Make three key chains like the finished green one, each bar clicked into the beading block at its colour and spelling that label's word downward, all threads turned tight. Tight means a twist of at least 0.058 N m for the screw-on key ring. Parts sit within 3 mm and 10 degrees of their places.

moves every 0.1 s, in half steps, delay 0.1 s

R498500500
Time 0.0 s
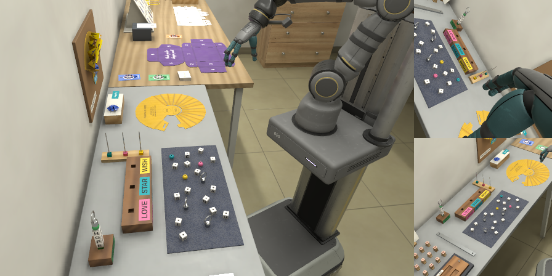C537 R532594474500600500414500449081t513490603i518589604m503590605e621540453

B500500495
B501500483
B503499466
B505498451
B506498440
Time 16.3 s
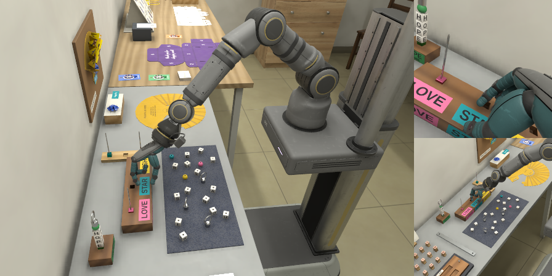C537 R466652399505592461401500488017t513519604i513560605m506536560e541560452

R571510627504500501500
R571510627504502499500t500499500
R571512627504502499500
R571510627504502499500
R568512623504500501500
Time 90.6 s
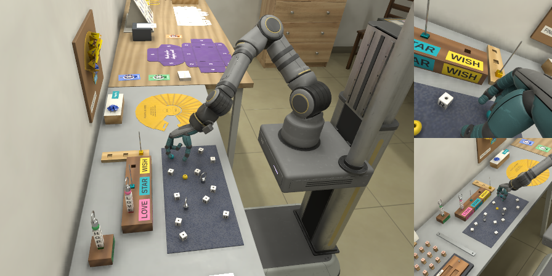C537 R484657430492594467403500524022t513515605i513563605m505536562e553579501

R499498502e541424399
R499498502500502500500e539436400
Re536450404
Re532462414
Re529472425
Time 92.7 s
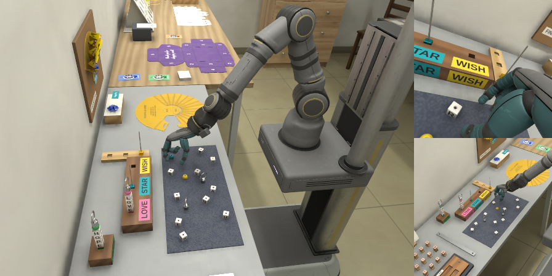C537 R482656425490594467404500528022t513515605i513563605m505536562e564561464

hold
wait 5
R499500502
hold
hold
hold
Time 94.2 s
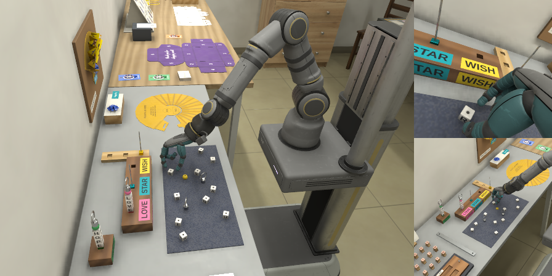C537 R481660421490594467404500529016t513519605i513559605m505536562e560563463

Rt500504500i500496500
Rt500504500i500496500
Rt500504500i500495500
Rt500504500i500495500
R500500500t499505500i500495500
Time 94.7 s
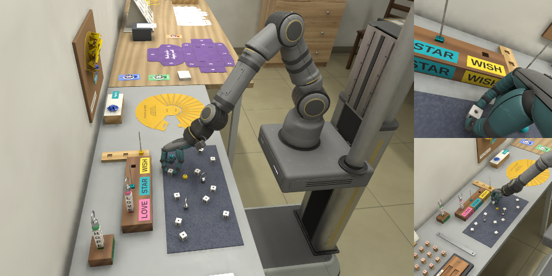C537 R480662420490594467404500529008t513525605i513554605m505536562e557564463

Rt499505500i500495500
R500498500t500502499i500498499
R500488502500496498500t501505498i501494498m500500499
R499476502500490498500t501509496i502490496m500500497
R499466502496478501500t501511497
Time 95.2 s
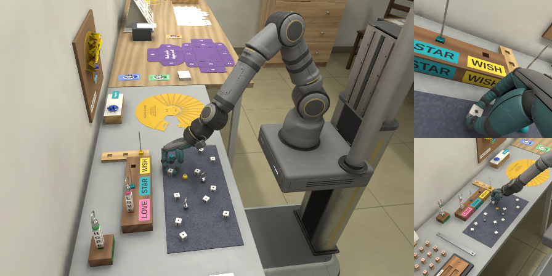C537 R480661420490594467404500529004t513527604i513551605m505537562e557564463

R497464503492466502500t501511497i502490497m500500497
R497468503486458501500m500500497
R497470503480454503500i501490497
R495470503476452502500t501510497m500500497
R495466503478454501500
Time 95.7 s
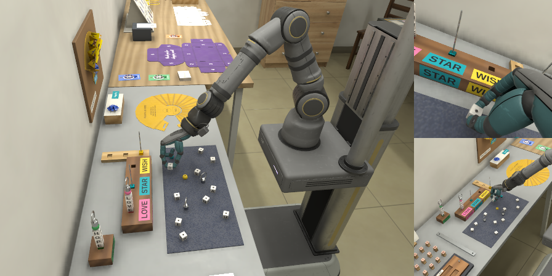C537 R480655419498591459400500506003t513528604i513551605m505537558e561562465

R487456497484466500500
R478446487m500500498
R458434471500490498500
R439426455506496499500
R421430441513498501500m500501498
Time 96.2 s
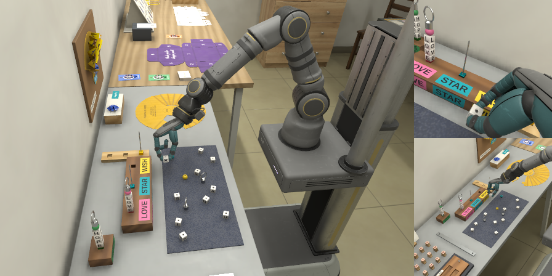C537 R476645417506588452401500487003t513528604i513551605m505537555e561562465

R411438434517498502500
R411448434519498503500
R418456438519498503500
R433464449516500504500
R451474461511500503500
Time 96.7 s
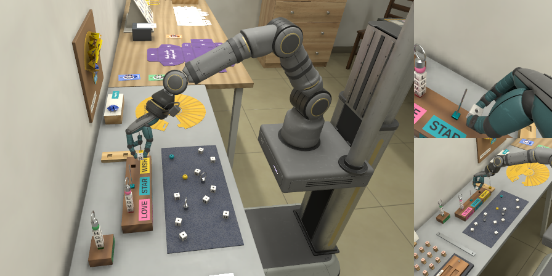C537 R460634405507592462401501485004t513528604i513551605m505538553e554567453

R469484477507500502500
hold
R493496498
hold
hold
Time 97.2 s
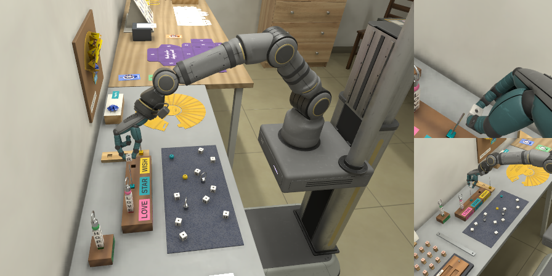C537 R455632401506594466401500485004t513528604i513551605m505538553e550572448

hold
R501502489500498502500
R501504479
R501510479
R501514487500498500500
R501520496
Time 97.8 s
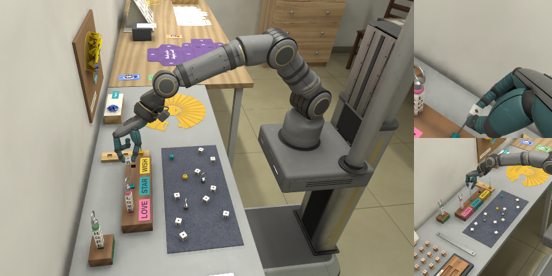C537 R455633398505594466401500484004t513528604i513551605m505538553e550573447

R500526500
R500540502
R499556502
R500572502
R500578500
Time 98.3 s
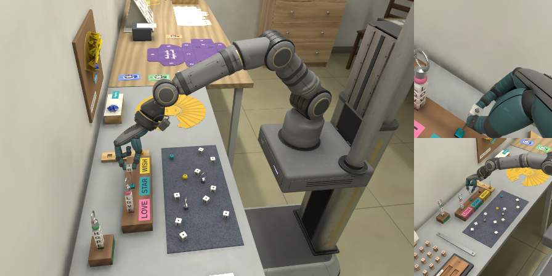C537 R455640398506594466401500483004t513528604i513550605m505538553e549574447

R500576502
R500566502
R500544502
hold
hold
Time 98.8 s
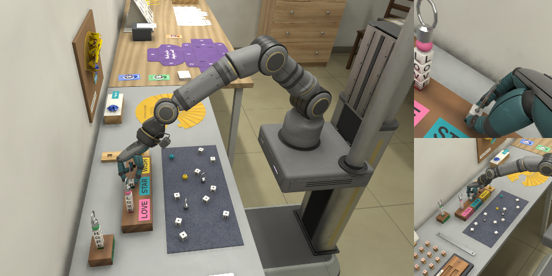C537 R455653398506594466401500483004t513528604i513550605m505538553e545578447

hold
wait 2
R498500500t501505499i501495499
R498502500t500501500i500499500
Rt500499500i500501500
R500502502t500499500i500502500
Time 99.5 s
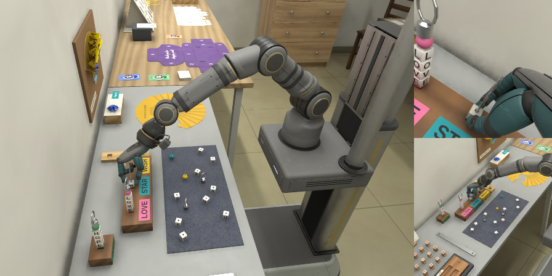C537 R455653398506594466401500483005t513527605i513551606m505538553e544578447

Rt500498500i500502500
Rt500497500i500503500
Rt500492500i500508500m500499503
R501498504t500490500i500510500
R505490521m500499506
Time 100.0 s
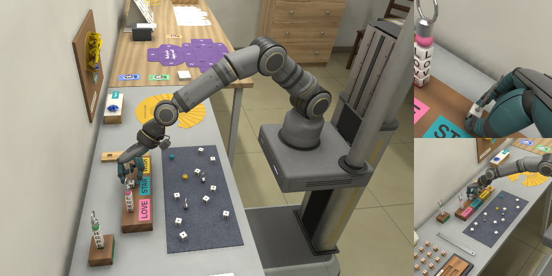C537 R455654398506594466401500483011t513523605i513555606m505538554e544578447

R517482541500502500500m500499506
R554480542502508500500m500500505
R593484532504516499500m500500503
R626490518506520499500
R641494512508522500500m500500501
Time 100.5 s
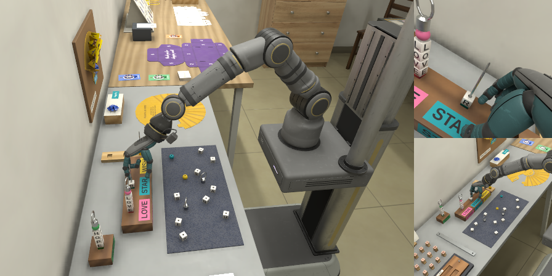C537 R461651403504594467401500486022t513515605i513563606m505536561e550572450

R639496510508522500500
R630496509506520499500
R619498507506520499500
R611498507506518499500
R605498507506518499500
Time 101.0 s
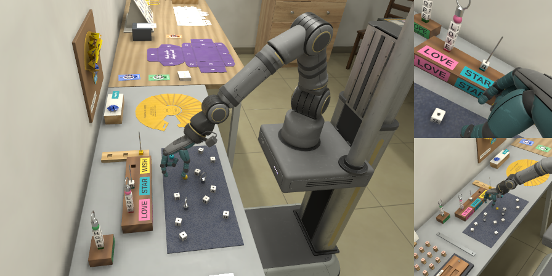C537 R487651405500596471400500500022t513515605i513563606m505536562e572561445

R602498505504516499500
R606504504504518499500
R600510504504518499500
R577522503504516501500
R546528503504512501500
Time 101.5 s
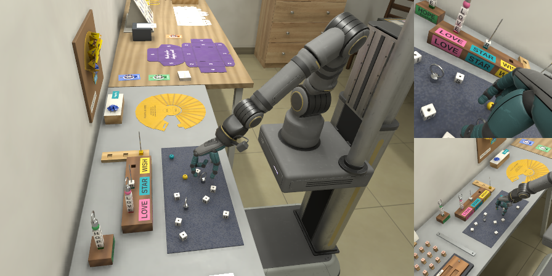C537 R507652406498597474401501512022t513515605i513563606m505536562e593560441

R521524503
hold
hold
hold
hold
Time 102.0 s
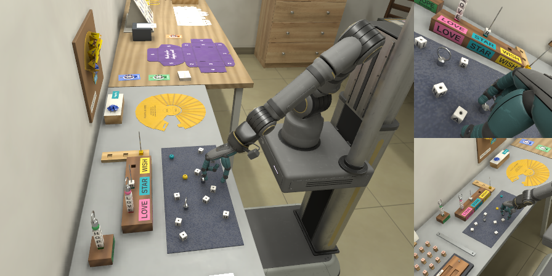C537 R513656407496597476401500517022t513515605i513563606m505536562e599563437

R498514492t500502500i500498500
R496526484t500506500i500494500
R493534479
R493532481t500505500i500494500
R495522487t500505500i500494500
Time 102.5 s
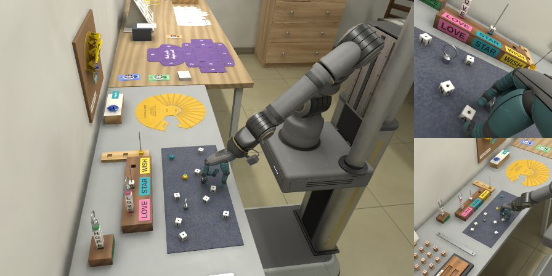C537 R513659404496597477401500517015t513520605i513558606m505536562e598564434

Rt500505500i500494500
Rt500505500i500493500
Rt499505500i500493500
Rt500505500i501493500
Rt500502499i500496499
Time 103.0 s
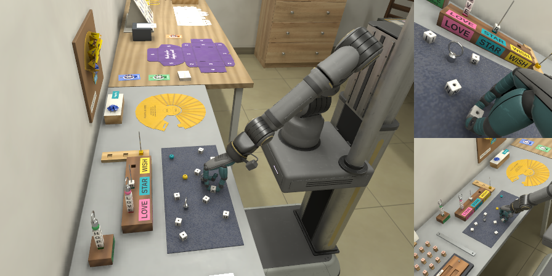C537 R512662403496597476401500517006t513525605i513550606m505536562e597565431

Rt501506498i501493497m500500499
R499496502500498500500t501510496i502489495m500500497
R492470502t501512496
R482442501500496498500t501512496i502489496m500500497
R448430499500492498500m500500497
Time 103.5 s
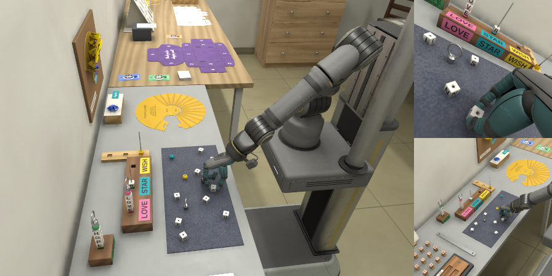C537 R512660403496597476401500516004t513526604i514549605m505537559e597565432

R411432498500486498500t501511497
R380438499500482500500
R364440499499480502500m500500497
R359438498499478502500
R357440499499478502500
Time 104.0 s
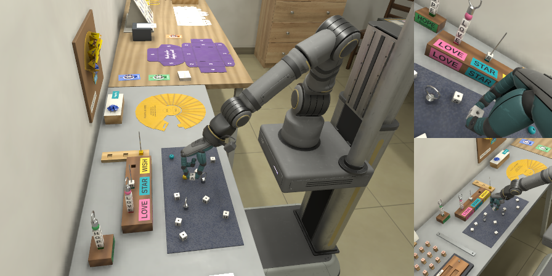C537 R494648402499597477400501506004t513526604i514549605m505537556e585561439

R355440499498478500500m500500498
R358444501496478501500
R362446502496478501500
R372450501496480501500t502512497m500501499
R395460502498484500500
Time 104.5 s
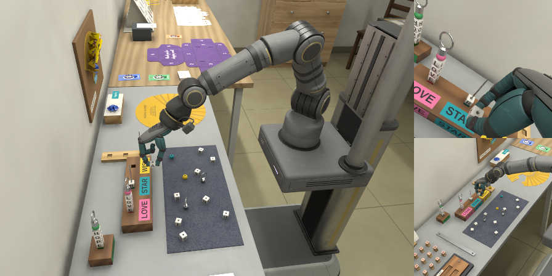C537 R467636401502597476400500492004t513526604i514549605m505537553e564566441

R422472501498488500500
R453482502
hold
hold
hold
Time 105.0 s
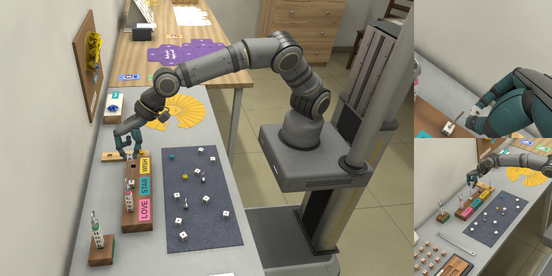C537 R455632401504597476401500485004t513526604i514549605m505538553e553573442

hold
hold
R499502488500502500500
R500504475
R500510475
R500514485500502500500
